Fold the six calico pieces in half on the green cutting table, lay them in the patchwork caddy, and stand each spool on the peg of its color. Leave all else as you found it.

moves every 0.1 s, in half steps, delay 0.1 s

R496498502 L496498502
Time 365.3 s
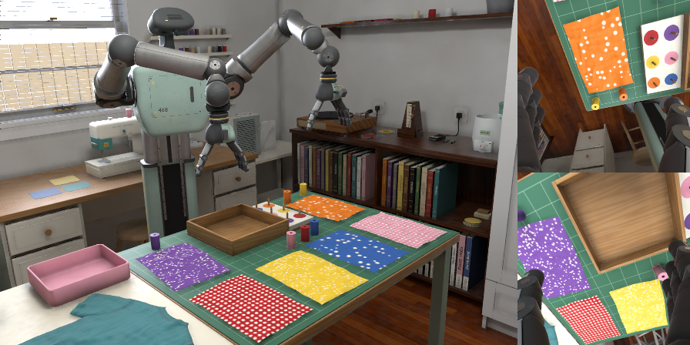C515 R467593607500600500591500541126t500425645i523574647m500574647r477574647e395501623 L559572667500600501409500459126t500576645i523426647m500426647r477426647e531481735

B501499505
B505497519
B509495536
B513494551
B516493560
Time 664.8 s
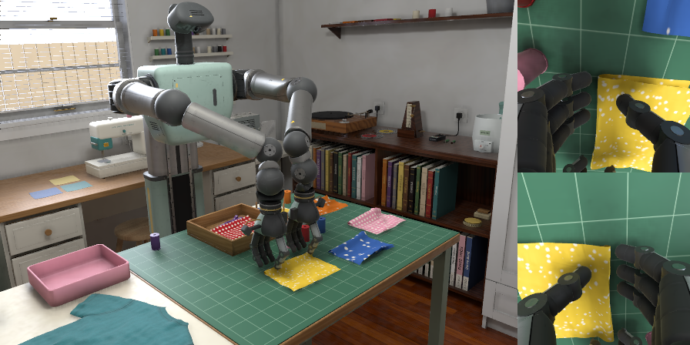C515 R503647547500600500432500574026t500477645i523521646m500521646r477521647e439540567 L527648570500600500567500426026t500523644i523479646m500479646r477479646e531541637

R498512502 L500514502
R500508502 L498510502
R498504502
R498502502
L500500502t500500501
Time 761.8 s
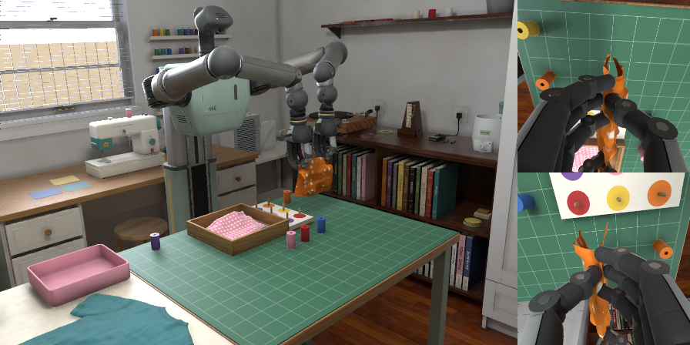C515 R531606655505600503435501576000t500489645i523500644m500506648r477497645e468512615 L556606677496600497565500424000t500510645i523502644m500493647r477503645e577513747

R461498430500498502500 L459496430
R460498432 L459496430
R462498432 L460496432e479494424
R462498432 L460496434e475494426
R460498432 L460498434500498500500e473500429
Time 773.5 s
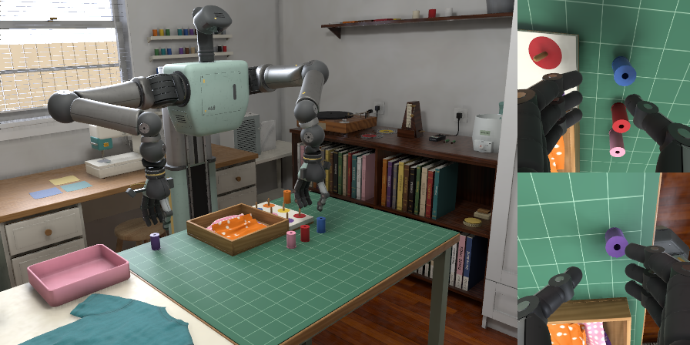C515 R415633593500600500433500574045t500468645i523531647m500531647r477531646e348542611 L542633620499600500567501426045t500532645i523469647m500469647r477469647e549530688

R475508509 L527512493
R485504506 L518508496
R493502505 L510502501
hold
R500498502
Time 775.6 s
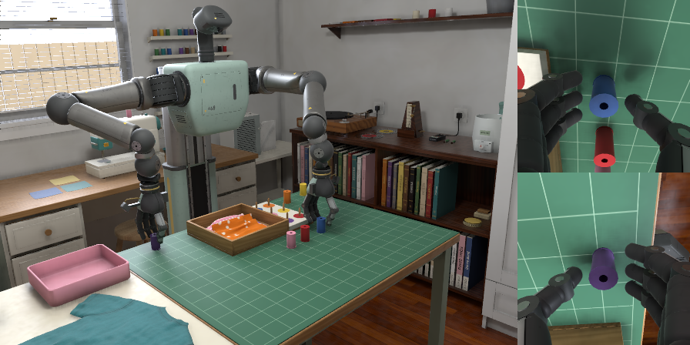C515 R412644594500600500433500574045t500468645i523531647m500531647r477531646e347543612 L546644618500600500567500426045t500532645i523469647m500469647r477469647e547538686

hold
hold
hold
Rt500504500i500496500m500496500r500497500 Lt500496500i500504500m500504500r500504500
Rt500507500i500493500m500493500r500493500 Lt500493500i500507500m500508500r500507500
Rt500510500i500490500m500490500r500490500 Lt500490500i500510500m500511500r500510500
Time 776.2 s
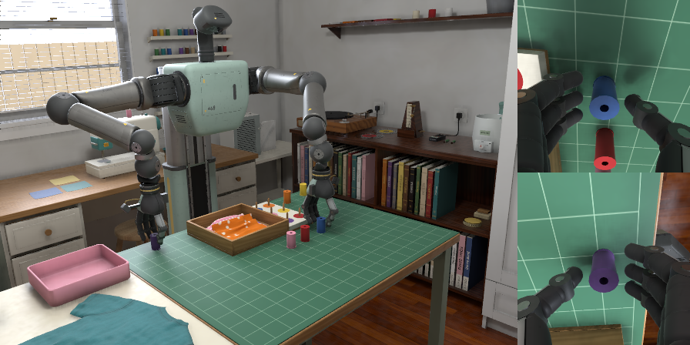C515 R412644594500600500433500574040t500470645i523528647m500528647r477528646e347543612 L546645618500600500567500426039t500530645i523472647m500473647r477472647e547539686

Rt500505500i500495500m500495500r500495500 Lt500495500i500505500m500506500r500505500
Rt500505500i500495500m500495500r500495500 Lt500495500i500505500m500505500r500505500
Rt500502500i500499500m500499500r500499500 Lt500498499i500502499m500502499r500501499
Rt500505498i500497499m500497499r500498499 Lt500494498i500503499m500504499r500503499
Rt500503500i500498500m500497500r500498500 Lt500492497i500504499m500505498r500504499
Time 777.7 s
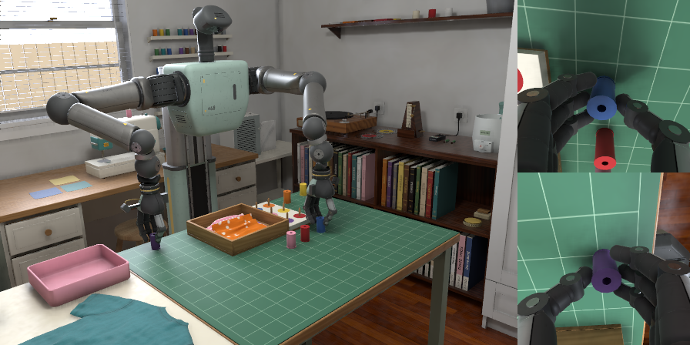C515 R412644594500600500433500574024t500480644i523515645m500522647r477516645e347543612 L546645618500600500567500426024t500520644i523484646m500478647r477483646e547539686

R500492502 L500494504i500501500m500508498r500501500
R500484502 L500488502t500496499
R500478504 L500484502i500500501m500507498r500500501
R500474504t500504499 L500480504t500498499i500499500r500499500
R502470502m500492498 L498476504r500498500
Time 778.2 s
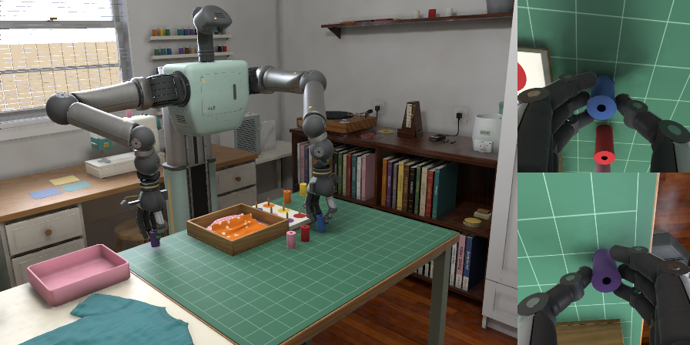C515 R412639594500600500433500574024t500480644i523515645m500522647r477516645e346543613 L546641618500600500567500426025t500521645i523484646m500478647r477484646e548537686

R504466502 L498472502t500499500i500498500m500506499
R512464503i500501500r500501500 L500470502e498476498
R529464505t500504499m500493498 L499468508t500495499i500501500m500508498r500501500
R547462506 L494464515t500494498
R559466509 L489464523
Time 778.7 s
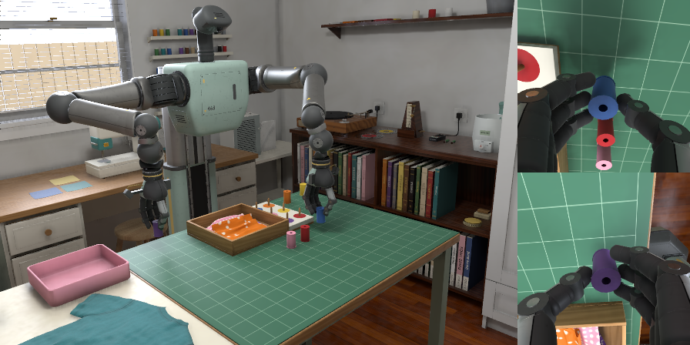C515 R419630595500600500433500574025t500480645i523516645m500522647r477517646e349541610 L545633620500600500567500426024t500521645i523484646m500479647r477483646e549530688

R570472512 L484464532t500495499m500507498
R574480513t500505499m500492498r500499500 L482468538t500497499i500499500m500506498
R574488513 L477478541r500499500
R578494515 L473486542t500498499
R586496516502500502500m500493498 L465490544502500502500
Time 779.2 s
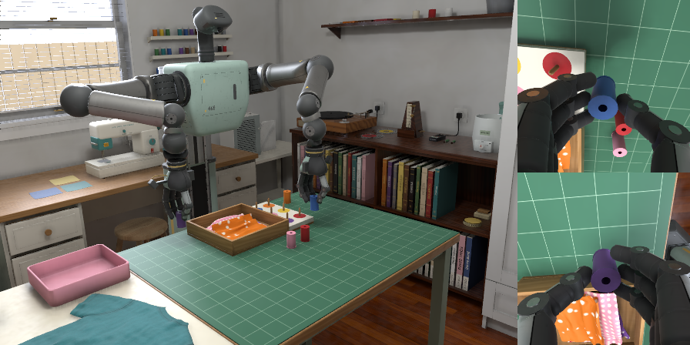C515 R440627598500600501433499574024t500480645i523516645m500522647r477516645e368534596 L539627630500600500567500426025t500522645i523483646m500479647r477483646e556524695

R595496517t500504499i500500501 L461494545t500496499
R601496520502500502500t500503499m500494498r500501500e616472462 L453496546502500502500t500493498i500501500m500507498r500501500
R601496520t500502500i500501501e622470473 L447496547504500504500t500492498i500502500m500508498r500502500
R603496522502500502500t500501500m500495499r500502501 L441494547504500504500
R600498524i500501500 L443496547504500504500m500508498
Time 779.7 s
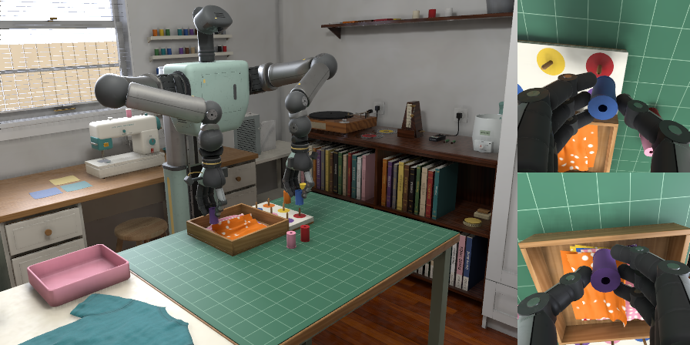C515 R464626602497600503433496574025t500479645i523516646m500522647r477517646e400528587 L527626640498600502567503426024t500521645i523484646m500479647r477484646e559523699

R598498527502500502500t500501499m500496499e617476500 L443498545t500496499i500499500m500507498r500499500
R594496527i500501500r500501500e612472509 L444498541502500504500t500498499
R586496528m500497499e596488513 L450498536i500498500m500506498r500498500
R576498533502500500500m500496499 L453498532t500499499
R570498534t500505499i500499500m500495499r500499500 L457500527t500498500e491496491
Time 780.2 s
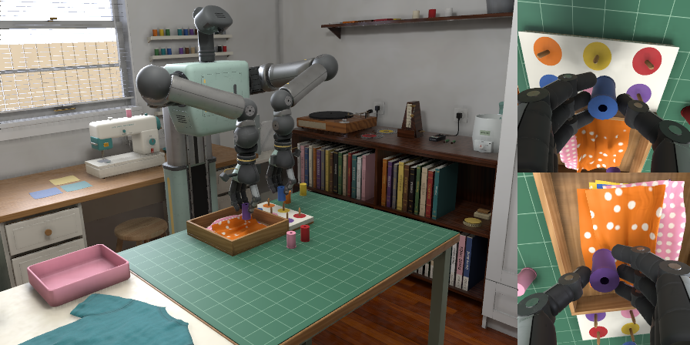C515 R489626610496600504433494574026t500478645i523517646m500521647r477519646e427524589 L513626650496600504567506426025t500522645i523483646m500479647r477483646e559524699

R569498534500500498500t500508498i500498499m500493498r500497499 L457502527t500495499m500507498e491502489
R565500535i500497499 L459502525t500492498i500502500m500508498r500502500e491504489
R561502537 L459502525t500491498e488506487
R559502537t500504499i500499500m500494499r500500501 L460502523t500493498
R555502536t500503499i500501501m500495499r500501501 L462504521t500495499i500500499m500507498
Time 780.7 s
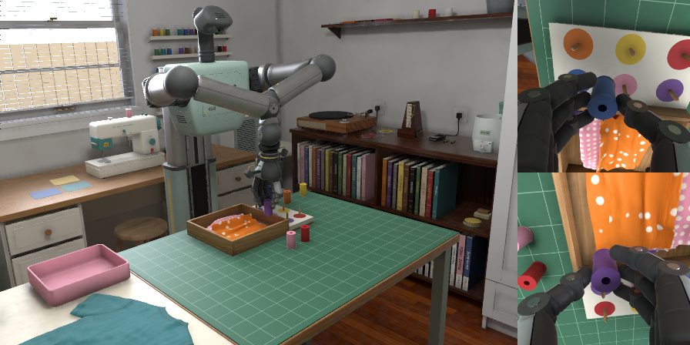C515 R508627620496600504433494574025t500480645i523515645m500522647r477516646e445525595 L501627657496600504567506426024t500521645i523485646m500479648r477484646e556524696

R551504538t500502500i500502501r500502501 L462506517t500497499i500499500m500507498r500499500
R547504539t500501500m500495499 L465504514t500498499i500498500m500506498r500498500
R538502536i500502500 L471504511t500499499i500498501
R530502529t500501499m500496499r500501500 L475504511i500498501
R519502522r500501500 L481502508
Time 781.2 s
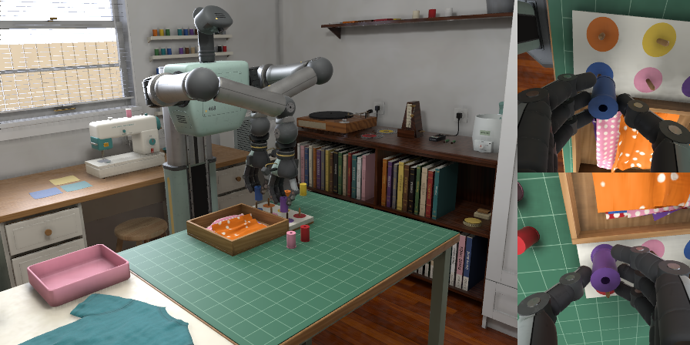C515 R519628629496600504433494574026t500478645i523517646m500522647r477518646e457528601 L493629660496600504567506426025t500523645i523483646m500480647r477482646e553527692

R510500515 L488500503t500494499i500501500m500506498r500501500
Lt500492498i500502499m500507498r500502500
R500498502t500504499i500499500m500494499r500499500 Lt500491498i500503499m500508498
Rt500505498i500498499m500494498r500498499 L500500502t500493498i500502499m500507498
Rt500506498m500494498 Lt500496499i500500501m500507498
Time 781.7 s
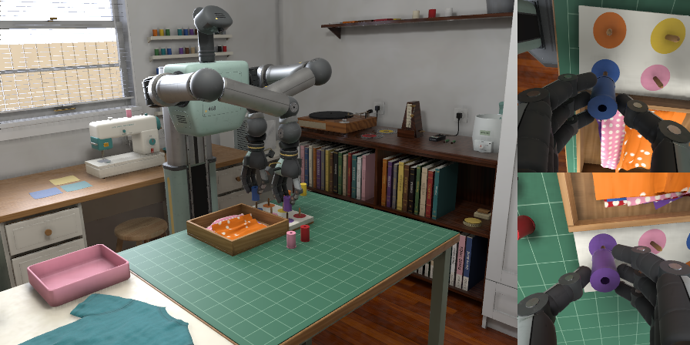C515 R520628630496600504433494574025t500479645i523517646m500521647r477518646e459528603 L492629660496600504567506426024t500521645i523485645m500479647r477484646e552527691

Rt500505499i500499500 Lt500498499i500499500m500507498r500499500
Rt500505499i500499500m500493498 Lt500499500i500498501m500506499r500498501
R496500502t500506499r500499500 L500500504
R496502502 L500502504t500499500m500505499
R496504502t500504499m500494498r500500501 L500504504i500498500r500499500
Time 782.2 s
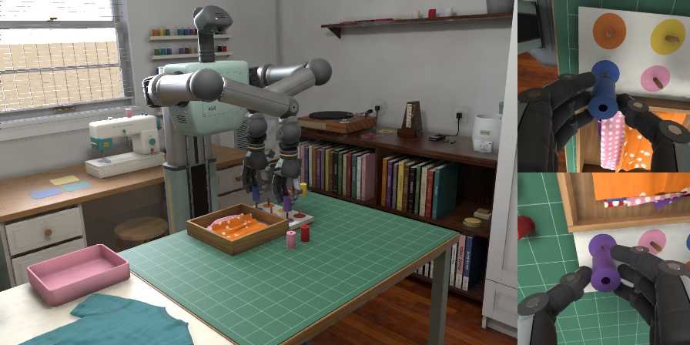C515 R519629630496600504433494574024t500480645i523516646m500522647r477516646e458528602 L492629660496600504567506426025t500522645i523483646m500479648r477483647e552527691

R496504502t500503499i500501500r500501500 L500504504r500499500
R496504502t500502500m500495499 L500506504m500504499
R498506502t500501500r500502500 L500506502r500499500
R500508502i500501501m500496499 L498508502
R500510502i500501501 L498510502
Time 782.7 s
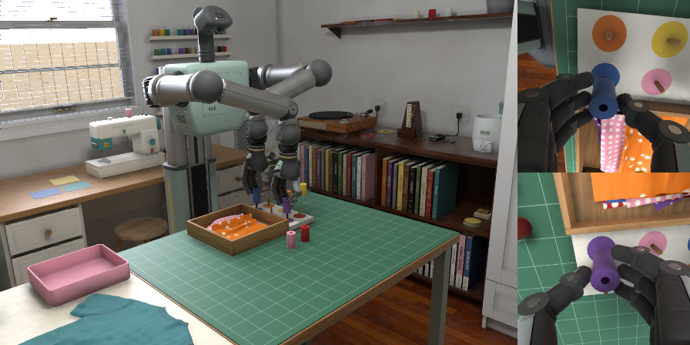C515 R519631630496600504433494574025t500479645i523517646m500522647r477518646e459529602 L492632661496600504567506426025t500522645i523481646m500479648r477481647e552529691

R498512502t500501499 L498512502
R498512502 L498512502
R498512502 L498512502
R498514502 L498514502
R498514502t500505499i500499500m500495499r500499500 L500514502
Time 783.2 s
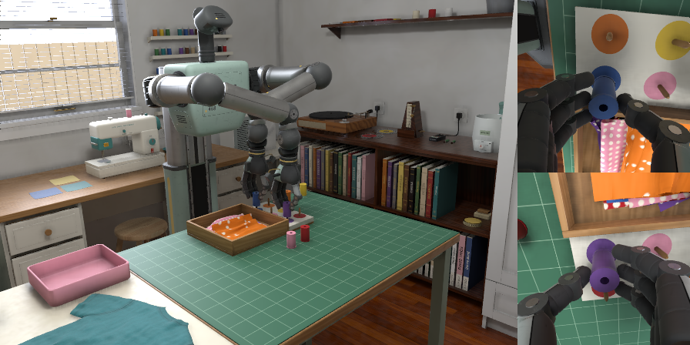C515 R519635630496600504433494574026t500478645i523518647m500521647r477518646e459532602 L492635661496600504567506426025t500522645i523481646m500479648r477481647e552531690

R498512502t500506498i500498499m500494498e509502507 L500512502
R500510502t500507498e509502507 L500512500
R500508502t500505499m500495499 L498510500
R498506502t500504499 L498508502
R498504502t500503499 L500504502
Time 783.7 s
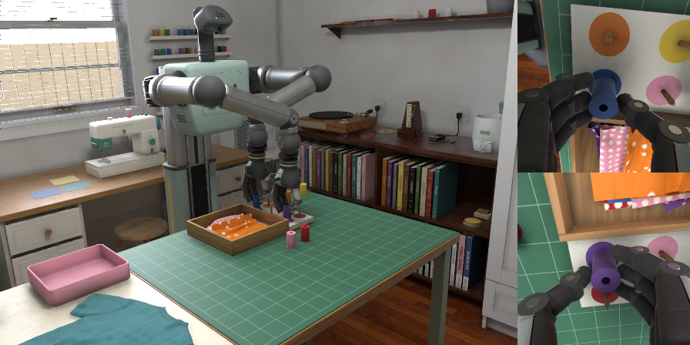C515 R519637630496600504433494574025t500480645i523516646m500522647r477517646e460533603 L492638661496600504567506426025t500522645i523481646m500479648r477481647e552533690

R498502502t500502499i500501500 L500502502
Rt500501500m500495499r500501501
hold
Rr500501500
hold
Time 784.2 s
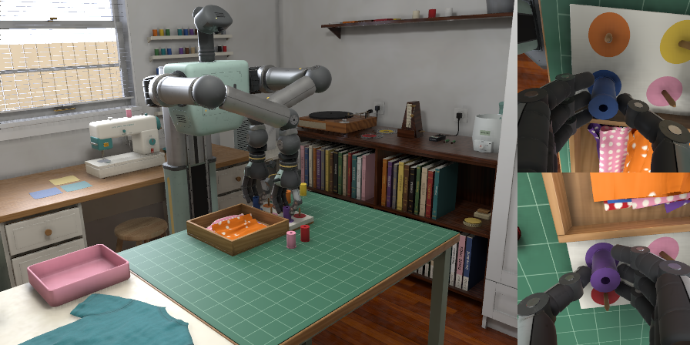C515 R519638630496600504433494574025t500478645i523517646m500521647r477518646e460533603 L492639661496600504567506426025t500522645i523481646m500479648r477481647e552534690

Ri500501501m500496499
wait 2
L498500500
Rt500501500
Rm500497499
L500500502
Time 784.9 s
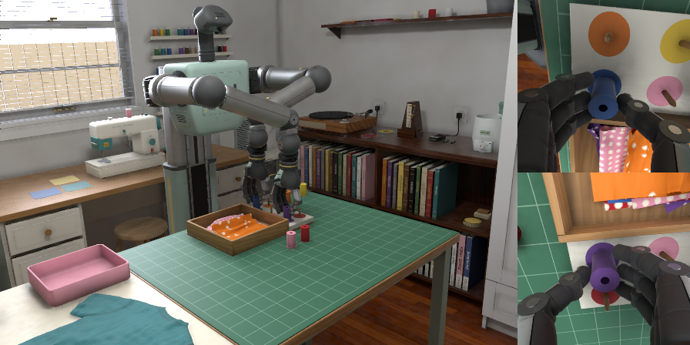C515 R519638630496600504433494574026t500478645i523518647m500521647r477518646e460533603 L492639661496600504567506426025t500522645i523481646m500479648r477481647e552534690

Rm500498500 Lt500499500m500502500
Rt500501500m500500501 Lt500501500m500501500
Rt500499500i500501500m500501500r500501500 Li500499500m500499500r500499500
hold
Rt500498500i500502500m500501499r500502500 Lt500502500i500498500m500499500r500498500
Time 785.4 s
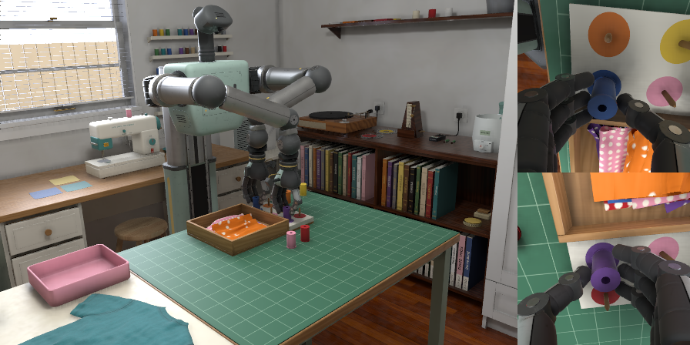C515 R519638630496600504433494574028t500477646i523519647m500523647r477519646e460533603 L492639661496600504567506426028t500523646i523480646m500477648r477480647e552534690

Rt500498500i500502500m500502500r500502500 Li500498500m500499500r500498500
Rt500495500i500506500m500505500r500505500 Lt500505500i500495500m500495499r500494500
Rt500492500i500510500m500507500r500509500 Lt500507500i500491500m500492499r500492500
Rt500492499i500510500m500507499r500510500 Lt500508499i500491500m500492499r500491500
Li500493500
Lr500496500
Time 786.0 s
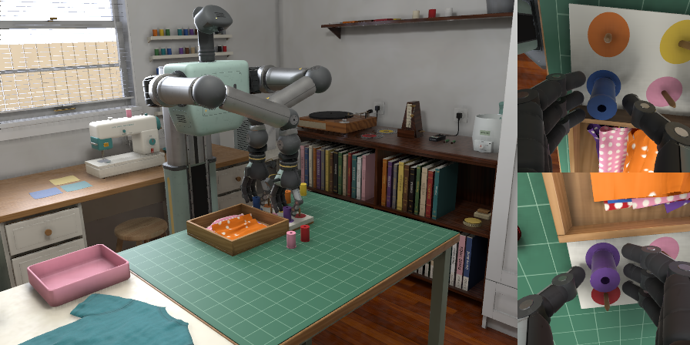C515 R519638630496600504433494574044t500469645i523530647m500531647r477530646e460533603 L492639661496600504567506426045t500532645i523470646m500469647r477470647e552534690

Rm500501500
Rt500499500
Lm500501500
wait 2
R498496502 L498496502
R498492502 L498490502
R498486502 L498484502
R498482502 L500482502
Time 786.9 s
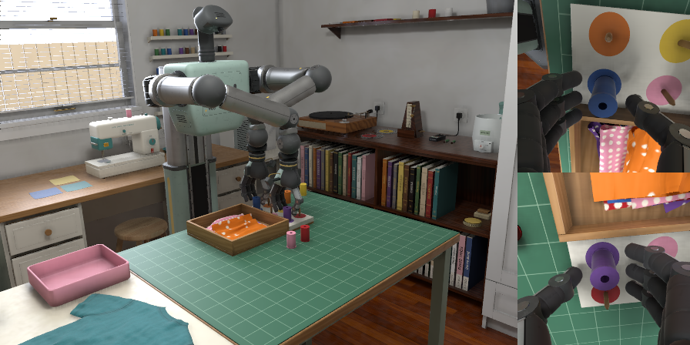C515 R519636630497600504433494574046t500468645i523531647m500531647r477531646e460532603 L492637661496600504567506426046t500533645i523469646m500469647r477469647e552533690

R498480500 L500478502
R500478500 L500474504
R502474498498500498500 L505472509498500496500
R503472492496500496500 L514472518493500493500
R506476483493500495500 L519480528493500495500
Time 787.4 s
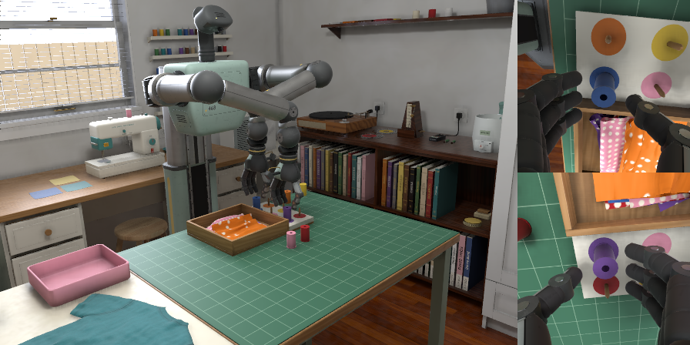C515 R519630628498600502433497574046t500468645i523531647m500531647r477531646e458529602 L495630663499600501567501426046t500533645i523469646m500469647r477469647e553528692

R509480477493500495500 L526488533496500496500
R515488470 L533496540
R516496464 L540500548e537492544
R519502457 L545502555
R520502451 L547502559
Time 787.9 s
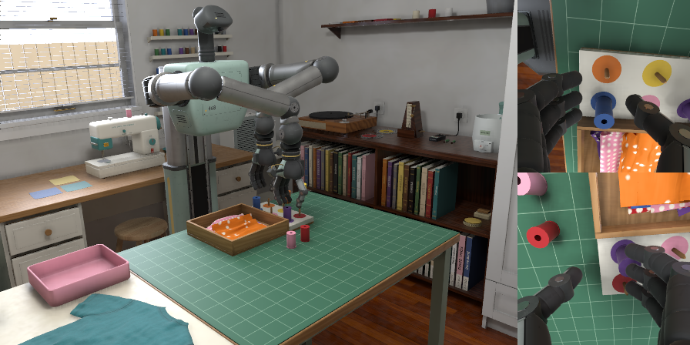C515 R524628620500600500433500574046t500468645i523531647m500531647r477531646e458527602 L504630674500600500567500426046t500533645i523469646m500469647r477469647e562526702

R520504451 L547502559
R520504451 L545504557
R519504455 L540504550
R516506462 L537506544
R512510468 L533508536e520500546
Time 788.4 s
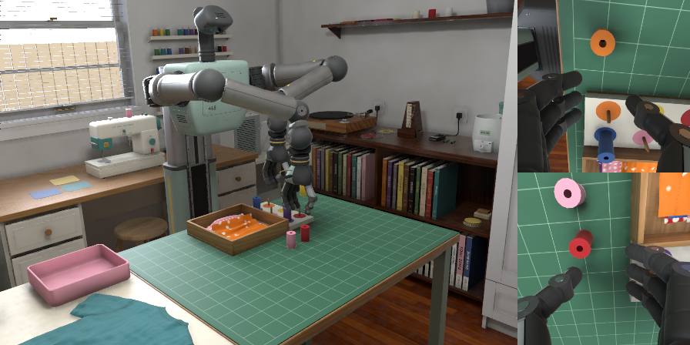C515 R530630606500600500433500574046t500468645i523531647m500531647r477531646e461529604 L516631688500600500567500426046t500533645i523469646m500469647r477469647e573527719

R511510471 L530512533
R507512477 L526512529
R504512483 L519512524
R503510490 L514510516
R501506492 L509506511
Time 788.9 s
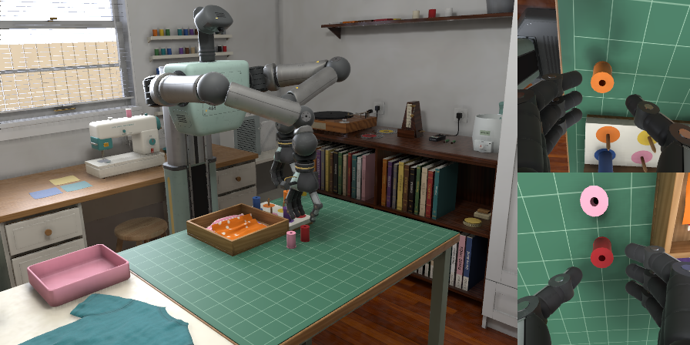C515 R532633601500600500433500574046t500468645i523531647m500531647r477531646e463532606 L522634694500600500567500426046t500533645i523469646m500469647r477469647e577528729

hold
L498500502
hold
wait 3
L498498498
R496498500 L496498498
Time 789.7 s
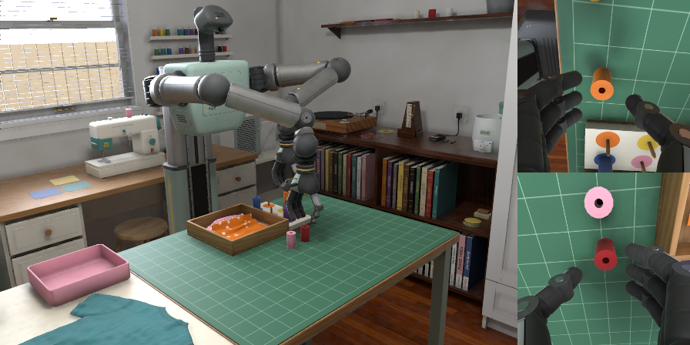C515 R532634600500600500433500574046t500468645i523531647m500531647r477531646e463532606 L523635695500600500567500426046t500533645i523469646m500469647r477469647e577529730

hold
hold
hold
R498502500 L498502502
R496508500 L498506502
